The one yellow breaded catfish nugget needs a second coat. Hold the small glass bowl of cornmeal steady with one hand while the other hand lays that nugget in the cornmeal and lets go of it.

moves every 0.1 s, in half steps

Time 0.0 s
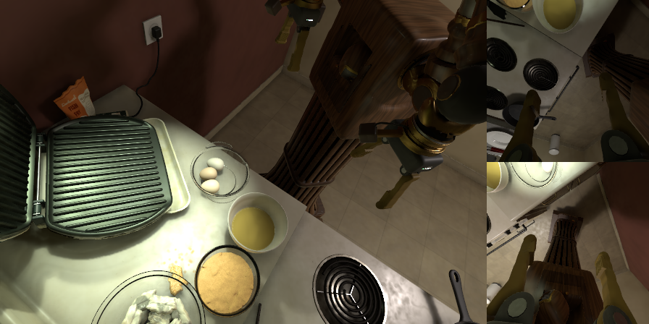C555 R545588394500600500480500598100e555522469 L582595310500600501481499598100e608500372

R504500503 L504500503
L504498500
L498502501502504495500
L490510503504508489500e457516472
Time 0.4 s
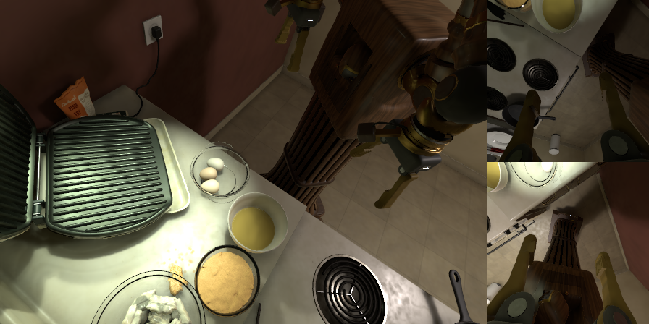C555 R546588394500600500480500598100e555522469 L582595310501600501482499598100e608500372

L478518506506514479500e449520458
L466526508506520471500e442526444
L452532510507526463500e430534434
L436538511503530461500e422542422
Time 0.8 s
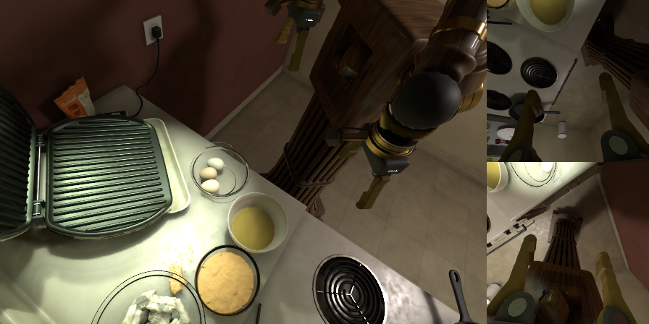C555 R545588394500600500480500598100e555522469 L576599312518598504492498600100e603502366

L420542510500532460500e415552412
L404542509493534463500e413562404
L386542504488532470500e412572398
L371536501480528483500e416582396
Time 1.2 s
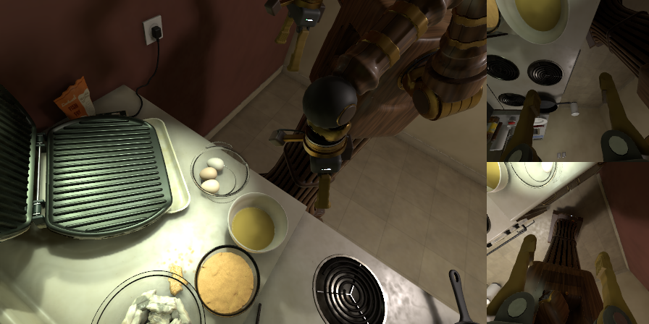C555 R545588394500600500480500598100e555522469 L559606313538592495511501599100e594508354

L357528494476520496500e421590394
L351516486471510510500e428598397
L352504474468496522500e436604400
L360490459467484532500e444606407
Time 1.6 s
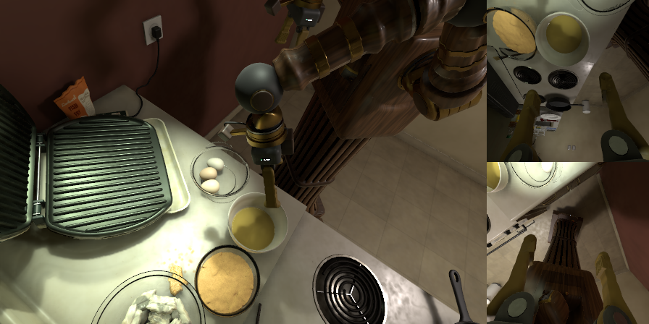C555 R545588394500600500480500598100e555522469 L535609311534592479516516597100e586518338

L377480444467472538500e452606415
L401472428471462541500e459602424
L424468417473454540500e464600435
L448468412477452536500e468594449
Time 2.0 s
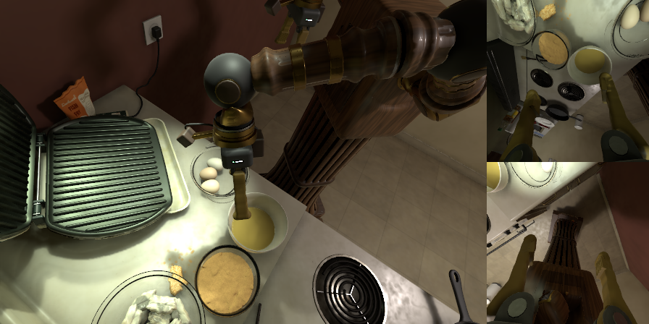C555 R545588394500600500480500598100e555522469 L517605300520593469491533594100e584529324

L470472417482456531500e468582462
L487478428485462525500e469570477
L497484448488472517500e469560491
R505498502 L503490470
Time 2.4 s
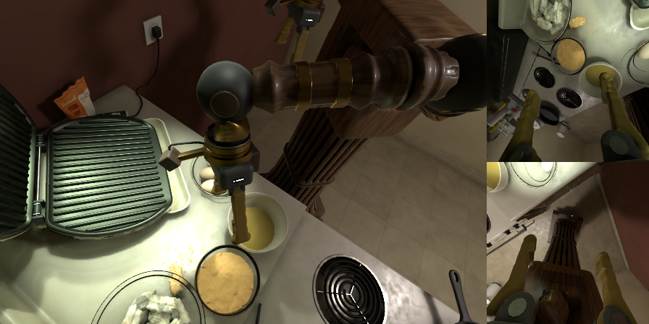C555 R545588394500600500480500598100e555522469 L514602289514593466468537587100e585536316

hold
hold
hold
hold
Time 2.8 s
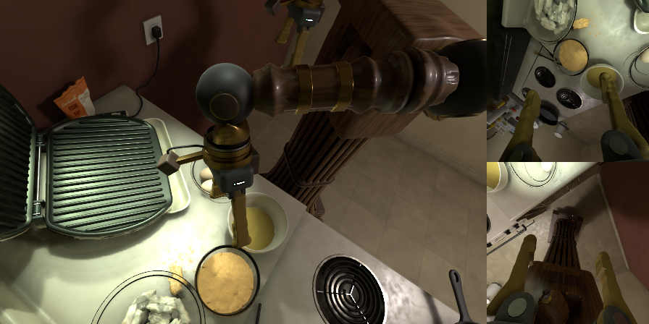C555 R545588394500600500480500598100e555522469 L514602288514593465466538586100e585536315

hold
hold
L511496504
hold
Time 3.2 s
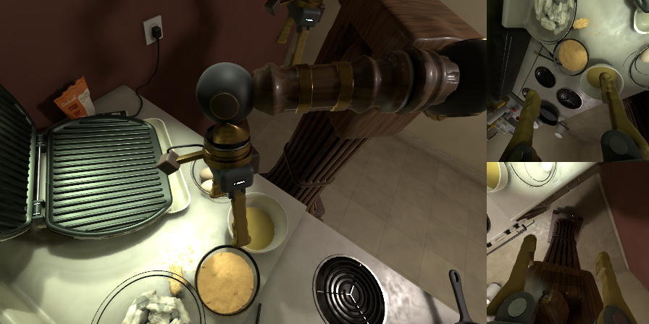C555 R545588394500600500480500598100e555522469 L514602288514593465467538586100e585536315

hold
hold
hold
R504500500
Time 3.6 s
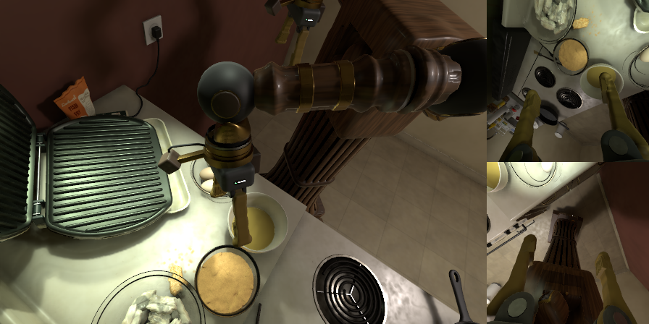C555 R545588394500600500480500598100e555522469 L514602288514593465467538586100e585536315

R504508500e486530489 L509506500e461546521
R504522500e486544489 L509520500e461560521
R504540500e486560489 L509538500e461576521
R504554500e484572490 L507556501e459588520
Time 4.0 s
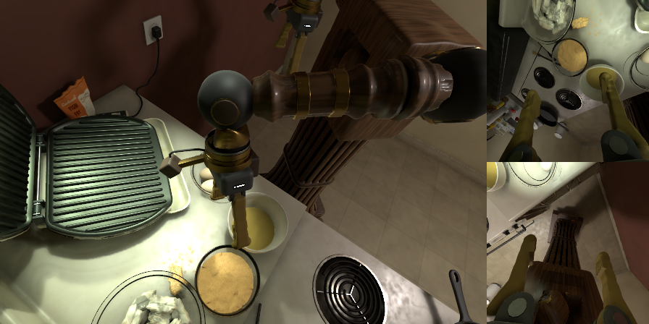C555 R546593394500600500480500598100e555525469 L514605288514593465467538586100e585539315

R503562501e484576490 L507562501e459592520
R503560501e484576490 L507562501e460592519
R503556501e486574489 L507556501e461588521
R504554500e486572489 L509552500e461588521
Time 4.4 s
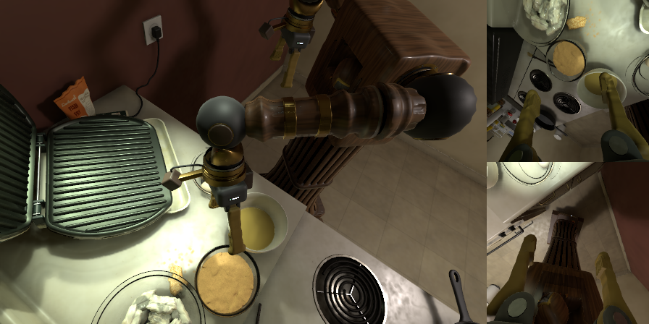C555 R545602394500600500480500598100e554534469 L514616288514593465467538586100e585548315

R504552500e487572491 L509550500e463586520
R504550500e487572491 L507548501e463586520
R504548500e487570491 L507546501e463586520
R504548500e487570491 L507548501e463586520
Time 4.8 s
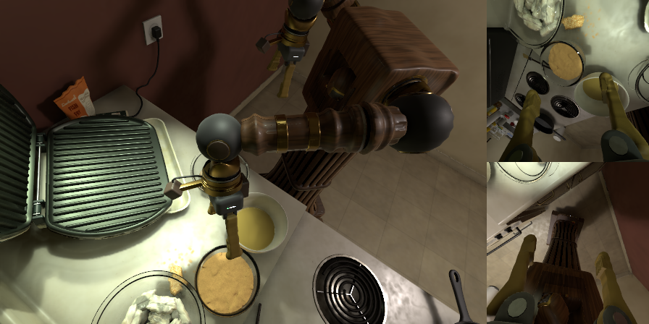C555 R546611394500600500480500598100e554542469 L514624288514593465467538586100e585557315

R503548501e487570491 L507548501e463586520
R503544501e489570492 L507544501e463584520
R503534501e491564491 L507532501e466578521
Re491548491
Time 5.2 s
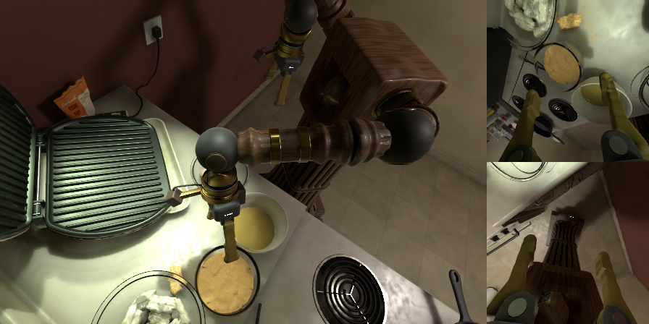C555 R545618394500600500480500598100e554551469 L514631288514593465467538586100e585565315

hold
hold
hold
hold
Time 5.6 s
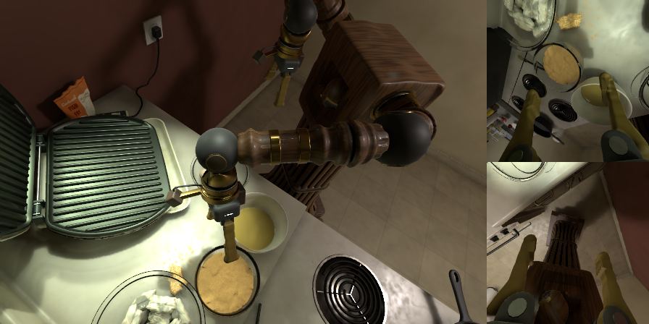C555 R545618394500600500480500598100e555552469 L514631288514593465467538586100e585567316

E437500
hold
hold
L508500502
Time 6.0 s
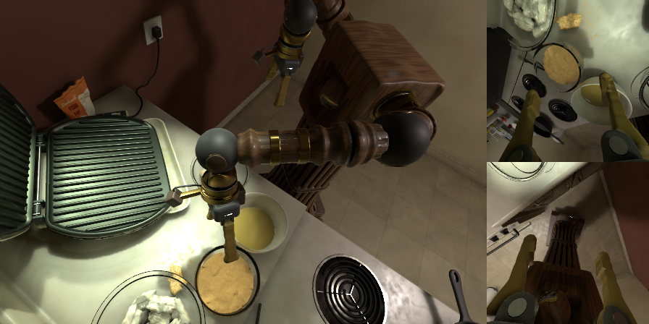C555 R545618394500600500480500598100e555552469 L514631288514593465467538586100e585567316

hold
hold
R491502505498500501491 L507506499500500500460
R472506510497500502482 L507518499500500500460
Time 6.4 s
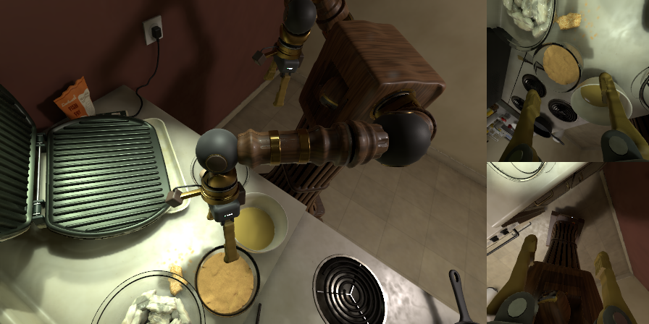C555 R545619394500600500480500598092e555552469 L514632288514593465467538586094e585567315

R438514519492500503500 L507538499501500502460
R410520526490500503490 L504554499500500503460
R388526533488502504500 L504568499498500501467
R375528536487502506492 L503576498498500501500
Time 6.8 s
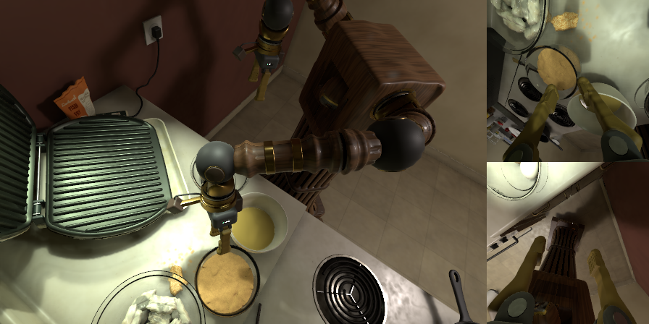C555 R530622398498600495481505598070e551557474 L513641288514593465467537587034e584569315

R371530537485502507500 L505580496
R369530538486502508491 L506582495
R369530538486502508500 L509580495
R369530538486502508491 L511576494
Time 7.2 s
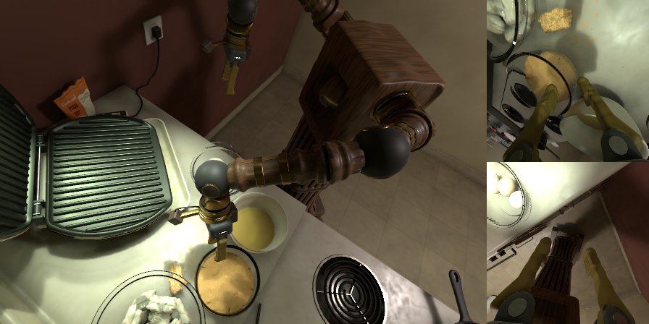C555 R509627404495599487481512598053e545564481 L513654287513593465466537586034e581575314

R370530540485500507500 L511566494
R370530540487500506491 L511554494
R370530540486500508500 L509538495e468562511
R373528540486502508496 L507524497
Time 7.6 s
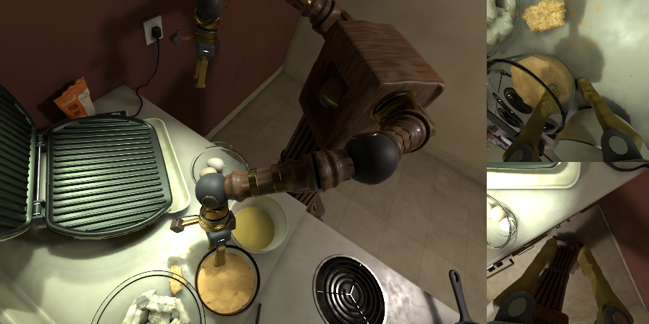C555 R487632410492598479481519596035e541574483 L514663286513593465466537587034e580579313

R379528538486502508500
R388526536488502507500 L507504499500500500466
R416524526491500505500
R444518517493498503500 L507498499
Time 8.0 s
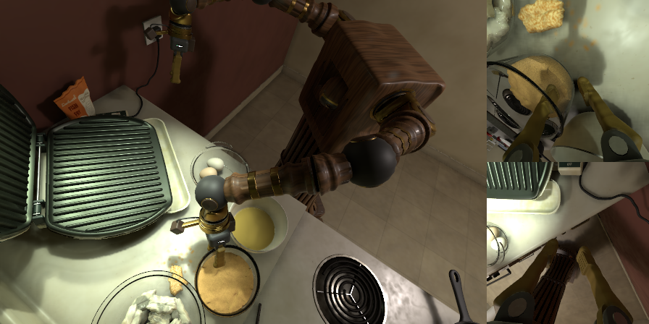C555 R469636415490596474481524595034e538583479 L514664286513593465467537587034e580581313

R478512507 L510492497
R495504504 L513486494497498500500
L522474490
L532462482
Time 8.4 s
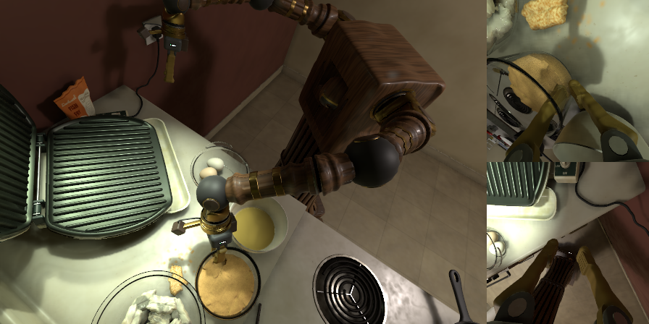C555 R465637416489595472481526595034e537586476 L515663285514593465466537586005e580580312

L537442476497500500500
L538418474494502499500
L533394487494502499500
L523382500494504499500
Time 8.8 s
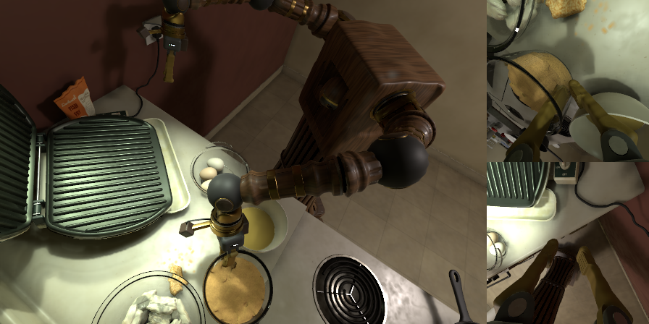C555 R464637416489595472481526595034e537586476 L520652281513593465467537587005e587573309

L512388518496506498500e493476521
L504402537496510498500
L501428546496510498500
L498452542496510498500
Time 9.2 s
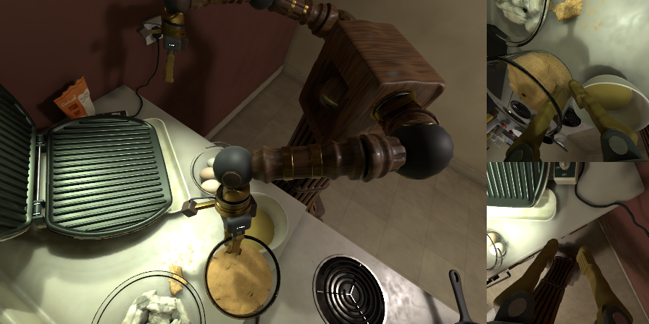C555 R464637416488595472481526595034e537585476 L520638286511593464471537588005e591565310

L500470528
L504484515
hold
hold
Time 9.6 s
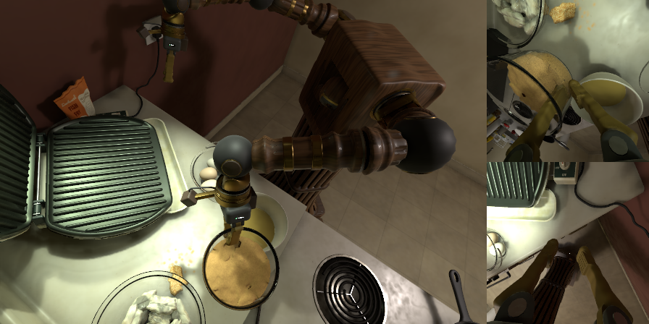C555 R464637416488595472481526595034e537585476 L519636289511593464473537589005e591564311

L506492501494500499500
hold
hold
L507494502494500499500
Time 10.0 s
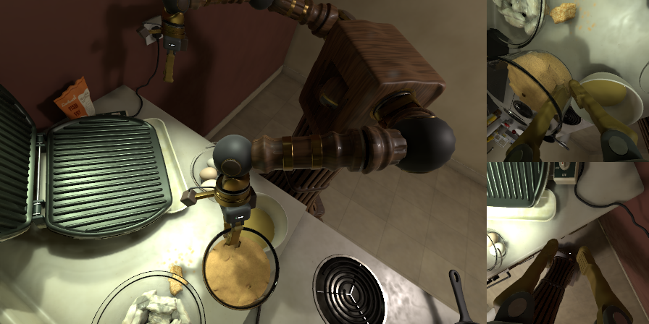C555 R464637416488595472481526595034e537585476 L519636289511593464473538589005e591564311

hold
R523500500
R524500501 L506492501494500499500
hold
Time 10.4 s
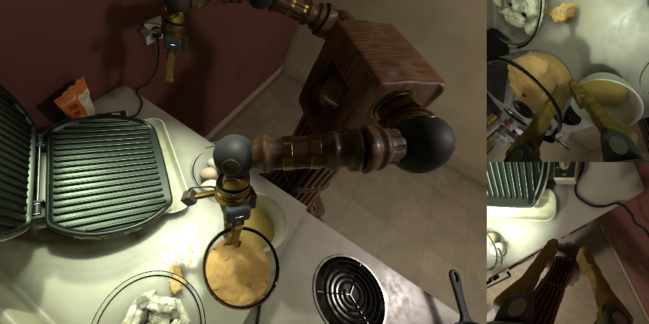C555 R465637416488595472481526595034e537585476 L519636289511592463473538588005e591563312

hold
hold
hold
hold
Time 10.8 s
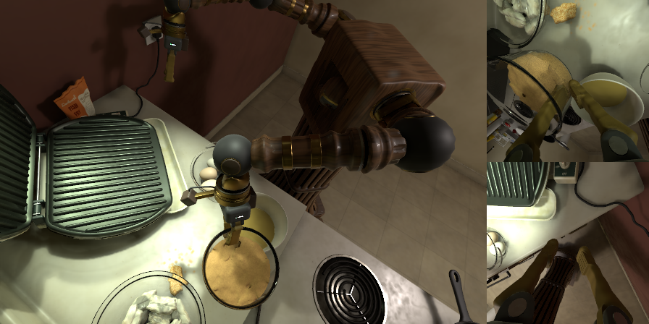C555 R465637416488595472481526595034e537585477 L519636289511592463473539588005e591563312

hold
hold
hold
hold
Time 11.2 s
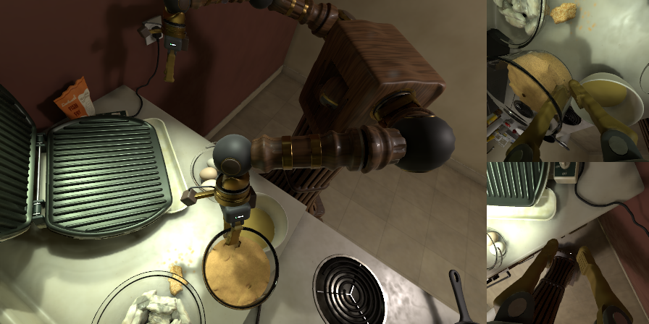C555 R465637416488595472481526595034e537585477 L519636289511592463473539588005e591563312

hold
hold
hold
hold
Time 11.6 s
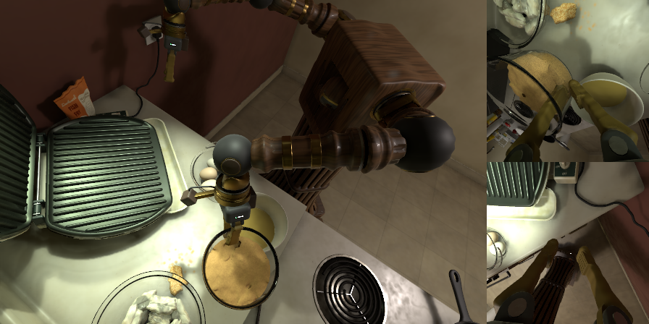C555 R465637416488595472481526595034e537585477 L519636289511592463473539588005e591563312

hold
hold
hold
hold
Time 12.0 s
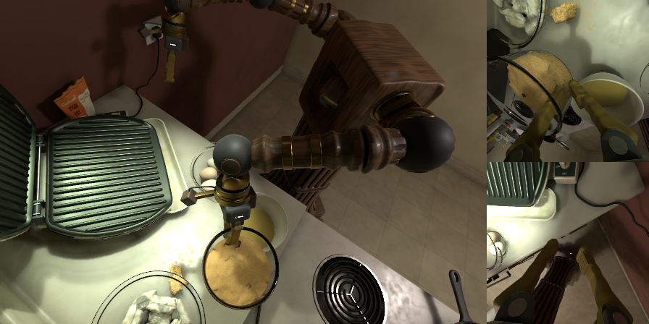C555 R465637416488595472481526595034e537585477 L519636289511592463473539588005e591563312

hold
hold
hold
hold
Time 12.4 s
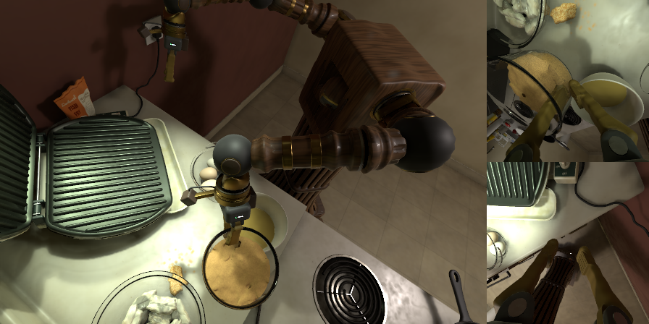C555 R465637416488595472481526595034e537585477 L519636289511592463473539588005e591563312

hold
hold
hold
hold
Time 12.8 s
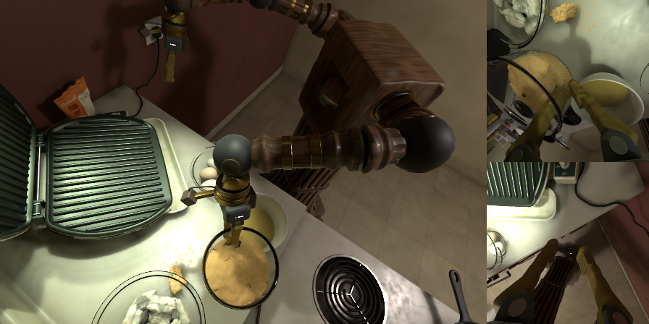C555 R465637416488595472481526595034e537585477 L519636289511592463473539588005e591563312

hold
hold
hold
hold
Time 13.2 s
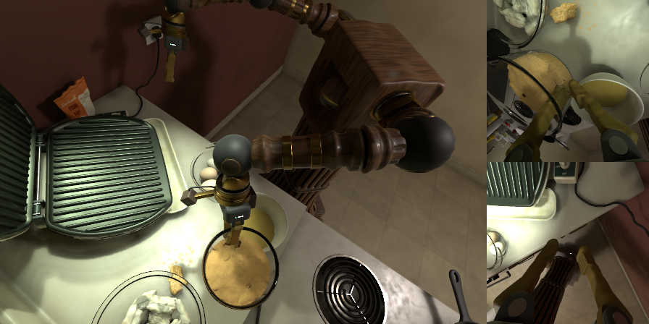C555 R465637416488595472481526595034e537585477 L519636289511592463473539588005e591563312

hold
hold
hold
hold
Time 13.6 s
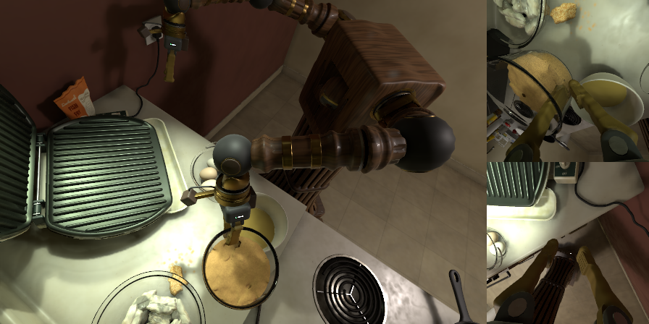C555 R465637416488595472481526595034e537585477 L519636289511592463473539588005e591563312

L502492516494502499500
L499492534494506499500
R520502499 L491492569494514499500
L483492598497522500500
